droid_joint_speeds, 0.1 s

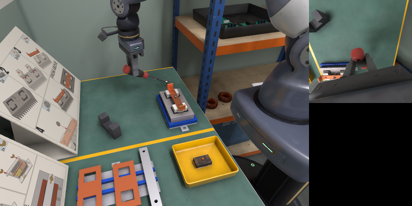R joints 42 46 81 1 53 125, 424 -326 115, 1 1 -100, 20 -98 -1, 32. Torso joints 535. Base. Camera 510 293 471, -19 -74 -64, -96 28 -3

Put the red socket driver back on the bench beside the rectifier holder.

[-0.13, 0.45, -0.17, 0.01, -0.29, 0.12, 0.73, 0.000, 0.000, 0.000, 0.00]
